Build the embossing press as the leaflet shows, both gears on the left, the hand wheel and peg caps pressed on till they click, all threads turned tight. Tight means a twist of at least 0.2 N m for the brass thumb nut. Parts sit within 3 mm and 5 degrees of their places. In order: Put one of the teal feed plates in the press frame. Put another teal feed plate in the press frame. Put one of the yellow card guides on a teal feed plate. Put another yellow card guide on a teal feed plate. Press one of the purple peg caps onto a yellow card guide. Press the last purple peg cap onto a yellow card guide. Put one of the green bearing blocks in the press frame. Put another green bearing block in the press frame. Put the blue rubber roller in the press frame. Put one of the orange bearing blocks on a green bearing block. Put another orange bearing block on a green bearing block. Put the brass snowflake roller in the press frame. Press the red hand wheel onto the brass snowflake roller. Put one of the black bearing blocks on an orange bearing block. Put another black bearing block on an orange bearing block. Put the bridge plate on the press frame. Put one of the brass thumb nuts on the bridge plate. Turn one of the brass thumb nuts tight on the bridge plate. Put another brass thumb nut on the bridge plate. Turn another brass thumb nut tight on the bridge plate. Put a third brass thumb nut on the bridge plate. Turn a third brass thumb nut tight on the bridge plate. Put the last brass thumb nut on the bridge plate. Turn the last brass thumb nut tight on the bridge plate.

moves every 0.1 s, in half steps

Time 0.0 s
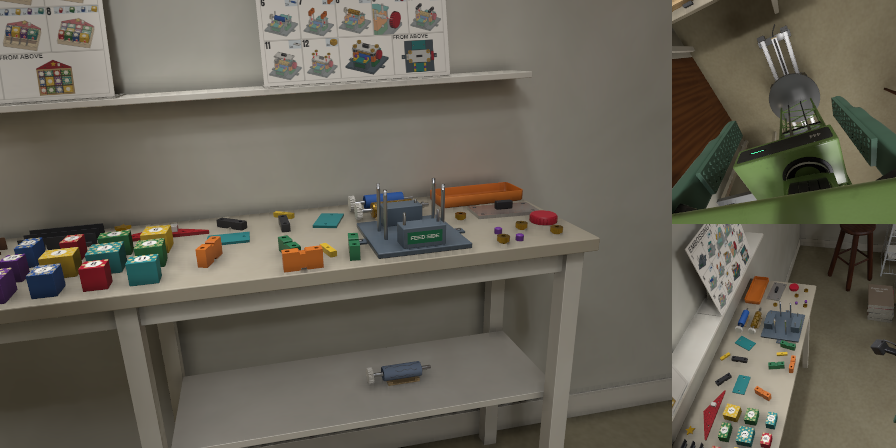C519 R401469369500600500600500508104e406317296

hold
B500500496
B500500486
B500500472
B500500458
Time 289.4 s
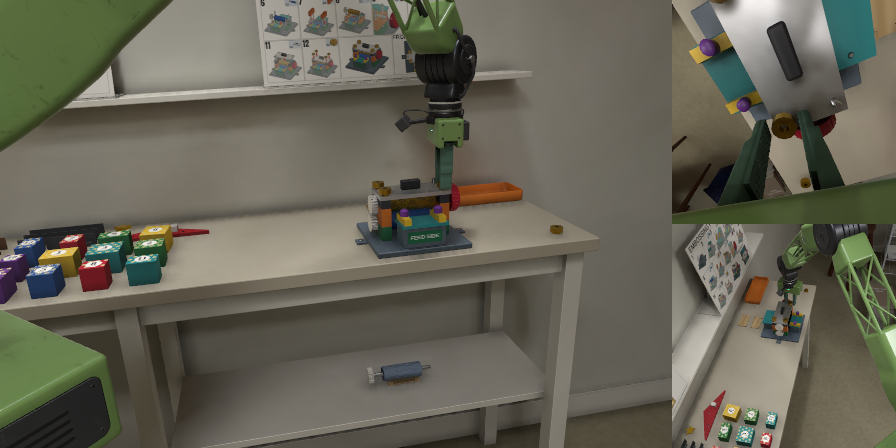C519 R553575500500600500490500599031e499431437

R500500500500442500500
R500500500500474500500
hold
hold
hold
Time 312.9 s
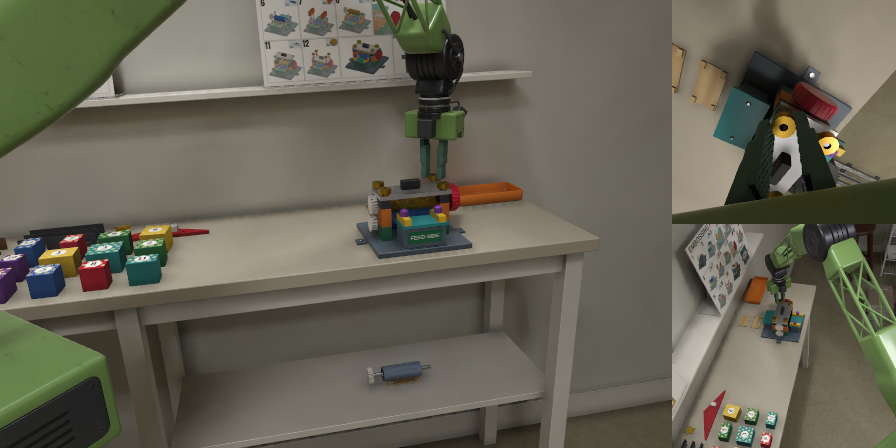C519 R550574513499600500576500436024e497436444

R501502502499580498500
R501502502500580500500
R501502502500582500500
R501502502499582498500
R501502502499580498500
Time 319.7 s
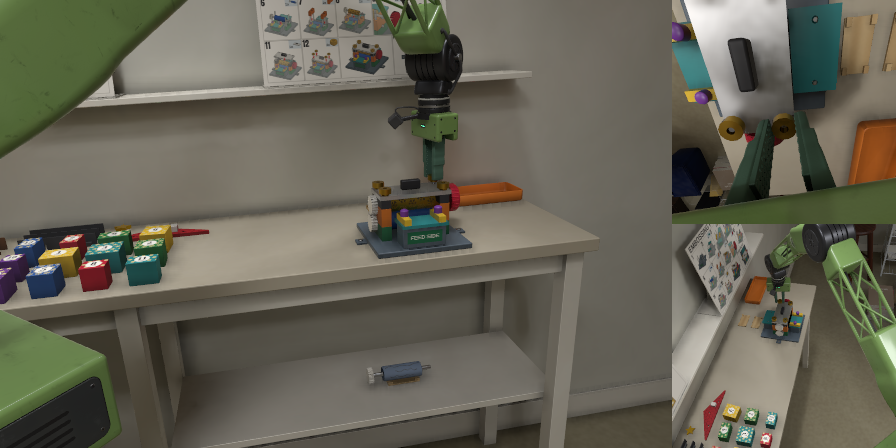C519 R550574514500600500467500594023e496436444

R500500500500568500500
R500500500500580500500
R500500500500582500500
R500500500500582500500
R500500500500582500500
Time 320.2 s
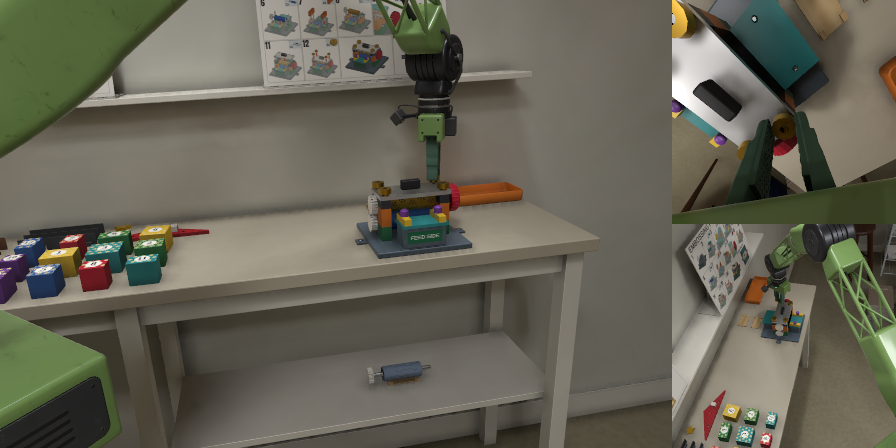C519 R550574514500600500537500593023e497436444

R500500500500582500500
R500500500500580500500
R500500500500580500500
R500500500500582500500
R500500500500582500500
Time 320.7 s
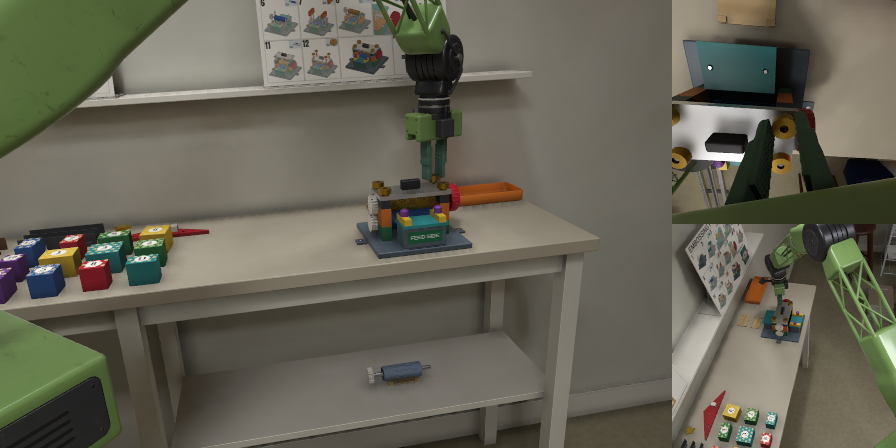C519 R550574514500600500591500541023e497436444

R500500500500582500500
R500500500500582500500
R500500500500580500500
R499500498500580500500
R499500498500582500500
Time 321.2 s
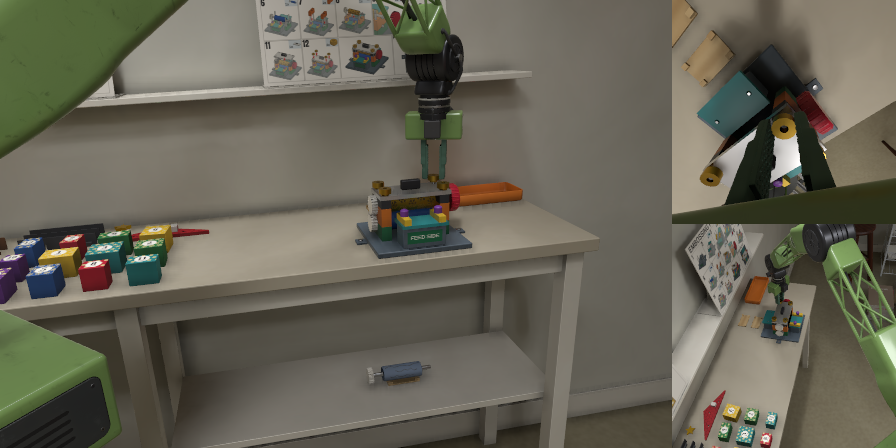C519 R551574514500600500594500467023e497436444

R499500498500582500500
R499500498498582501500
R499500498498582501500
R499500498500580500500
R497500500500580500500
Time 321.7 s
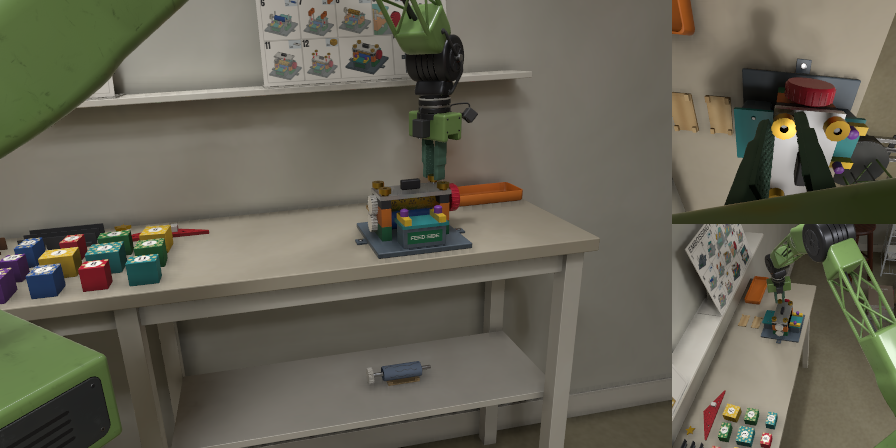C519 R551574514500600500544500410023e497436444

R497500500500582500500
R497500500500582500500
R499500498498582501500
R497500500498580501500
R498500501500580500500
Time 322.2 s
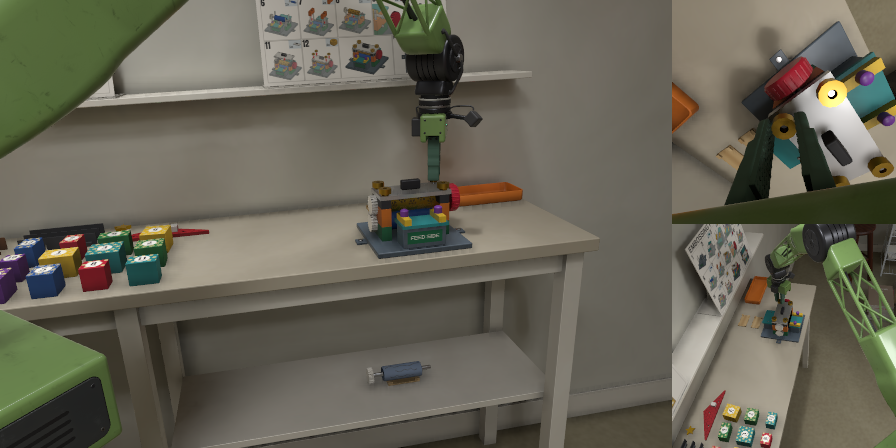C519 R551574514500600500469500405023e497436444

R498500501500582500500
R498500501500582500500
R498500501500582500500
R498500501500582500500
R498500501500580500500
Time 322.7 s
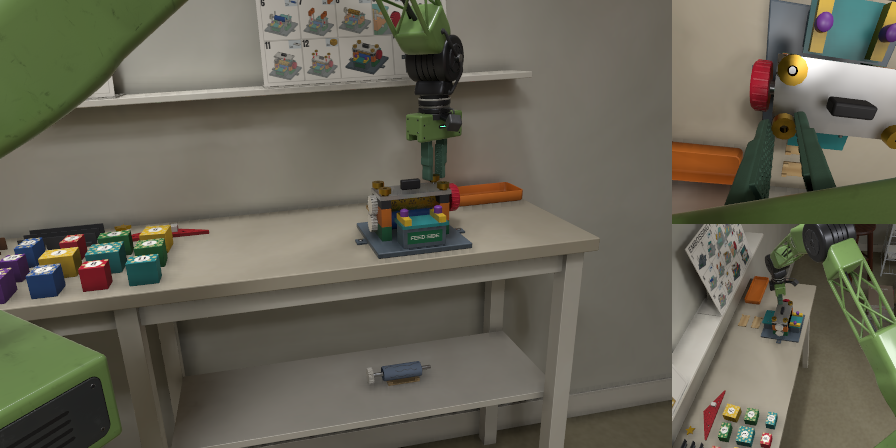C519 R551574514500600500412500453023e497436444

R498500501500580500500
R498500501500582500500
R498500501500582500500
R498500501500580500500
R498500501500568500510
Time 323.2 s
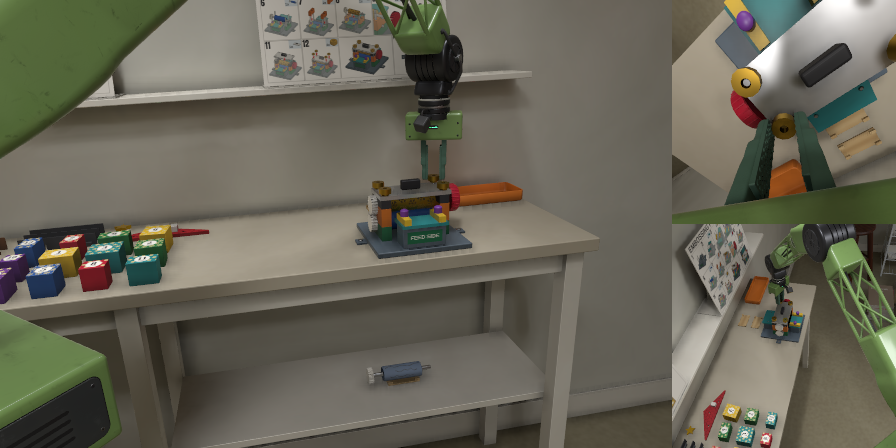C519 R550574514500600500404500528023e497436444

R498500501500538500507
hold
hold
hold
hold
R503500500500466500500
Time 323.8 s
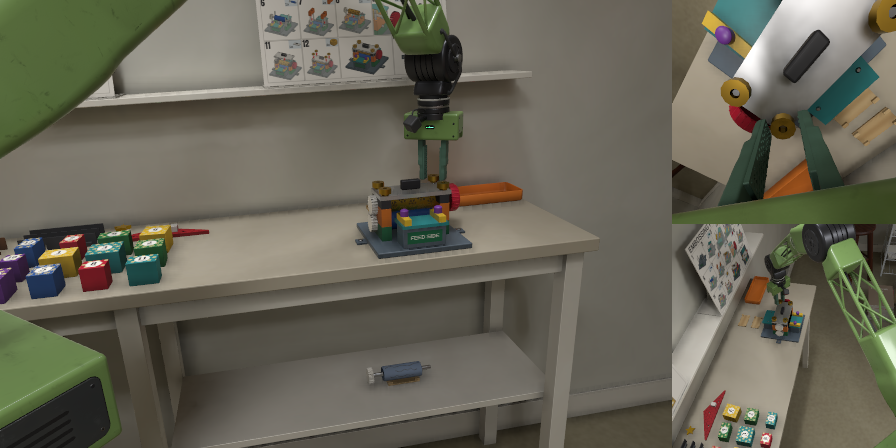C519 R550574514500600500410500543031e496436444

R503500500500432500500
R502502499500420500500
R500500500500420500500
R500500500500420500500
R500500500500420500500
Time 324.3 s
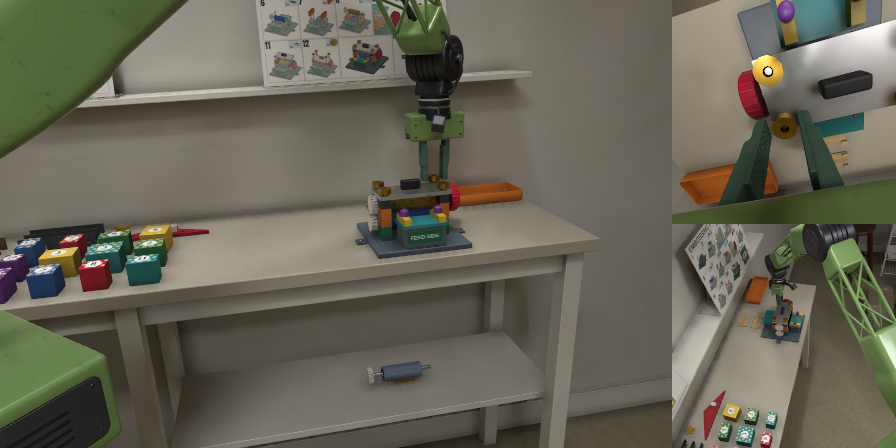C519 R551574514500600500403500474031e497436444

R500500500500422500500
R500500500498422501500
R500500500498420501500
R500500500500420500500
R500500500501420502500
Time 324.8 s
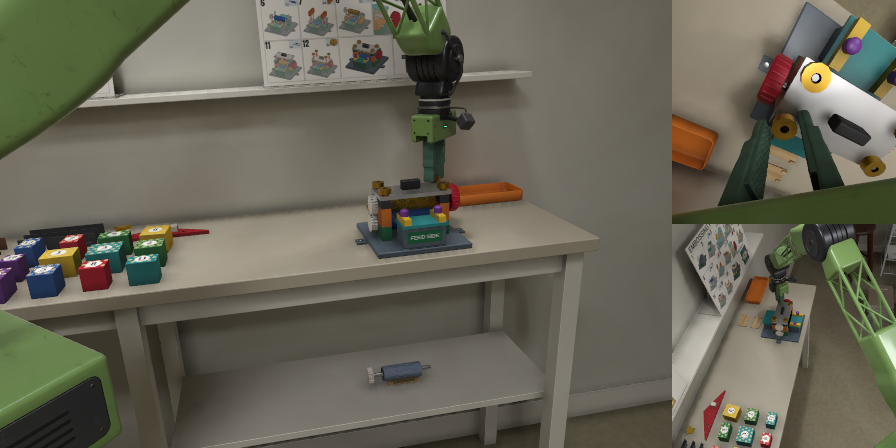C519 R551574514500600500447500415031e497437444

R500500500501420502500
R500500500500420500500
R500498500500420500500
R500500500500420500500
R502502499500422500500
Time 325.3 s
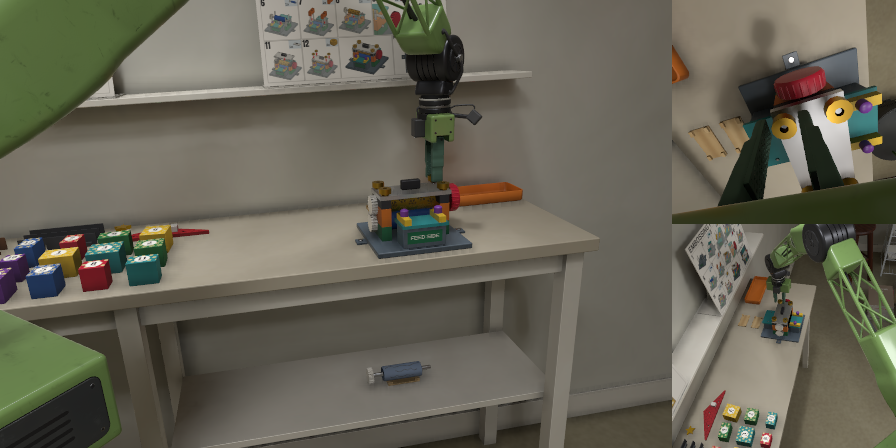C519 R551574514500600500520500402031e497437444

R500500500500422500500
R500500500500420500500
R500500500500420500500
R500498500500420500500
R500500500500420500500
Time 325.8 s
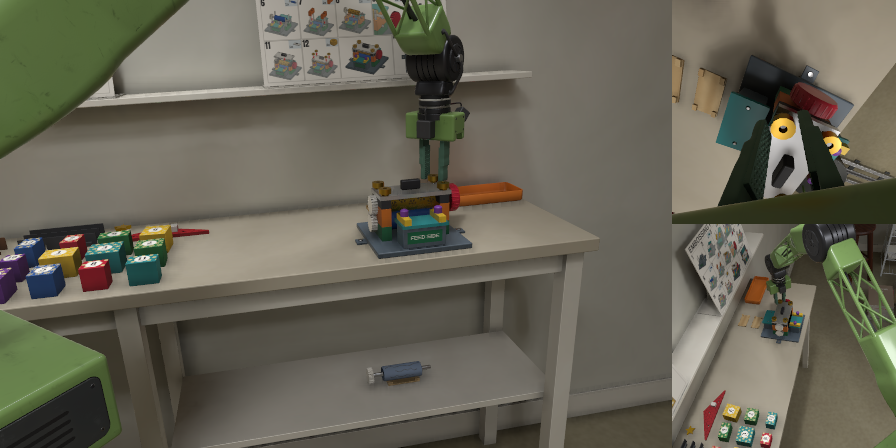C519 R551574514500600500581500442031e497437444

R500500500500420500500
R500500500500420500500
R500500500500420500500
R500500500500422500500
R500500500500422500500
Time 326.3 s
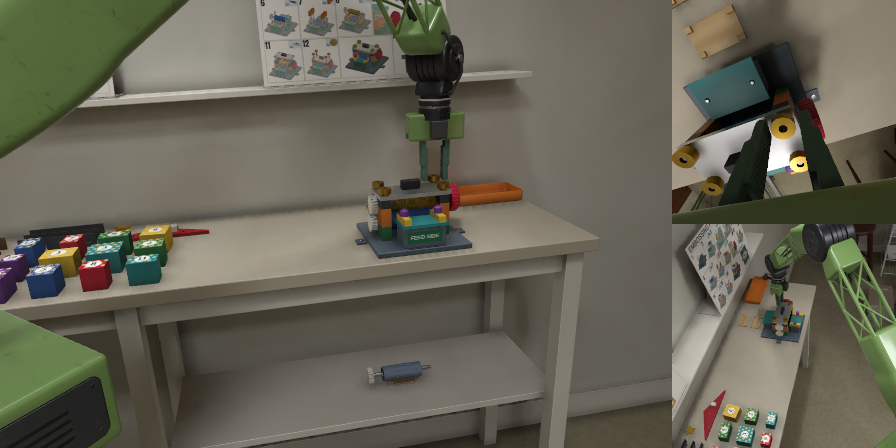C519 R551574514500600500599500513031e497437444

R500500500501420502500
R500500500500420500500
R500500500500420500500
R498500501500420500500
R500502500500420500500
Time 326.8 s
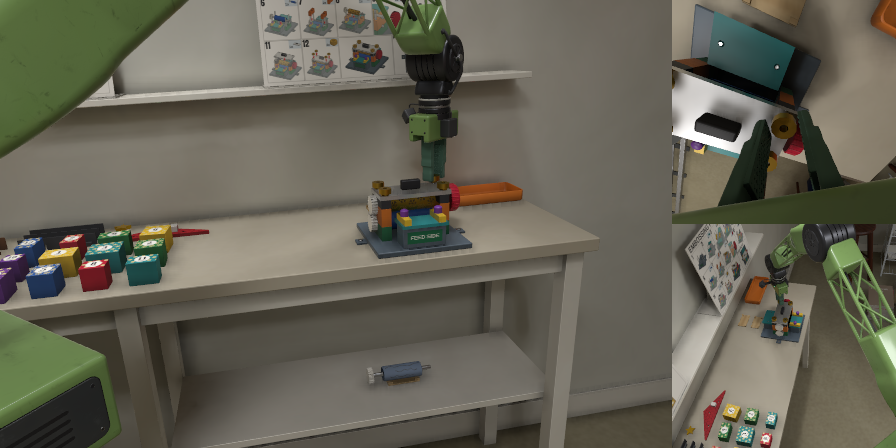C519 R551574514500600500563500578031e497437444

R500500500500420500500
R500498500500420500500
R500500500500422500500
R500500500500422500500
R500500500500420500469
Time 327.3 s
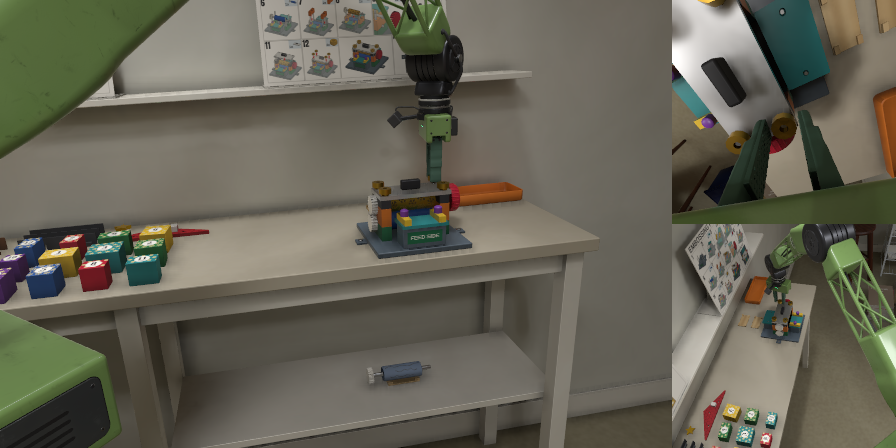C519 R551574514500600500493500600031e497437444

R500500500500440500500
R500500500500474500500
hold
hold
hold
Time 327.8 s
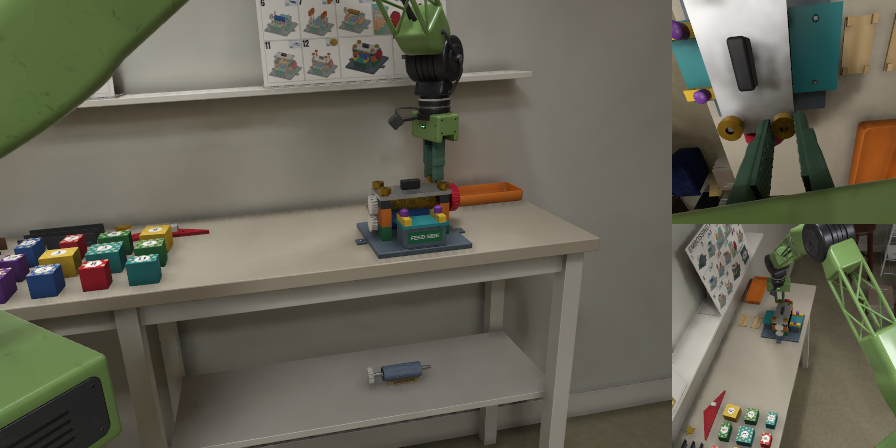C519 R551574514500600500467500594022e497437444

R500500500500534500500
R500500500500568500500
R500500500500580500500
R500500500500582500500
R500500500500582500500
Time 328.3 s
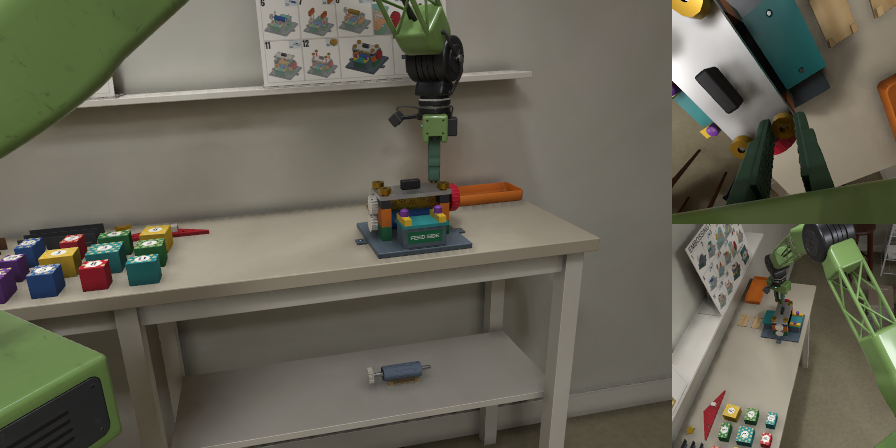C519 R551574514500600500522500598022e497437444

R500500500500582500500
R500500500500582500500
R500500500500582500500
R501500502500580500500
R501500502500580500500
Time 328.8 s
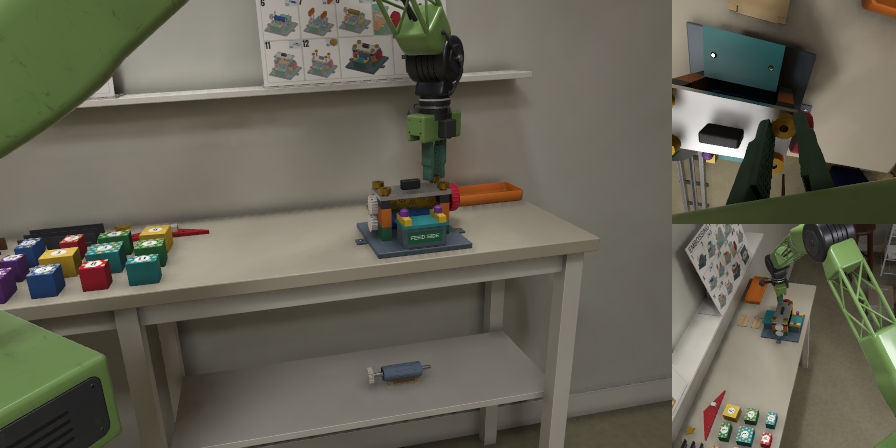C519 R551574514500600500583500555022e497437444

R501500502500582500500
R501500502500582500500
R501500502500582500500
R501500502500582500500
R501500502500580500500
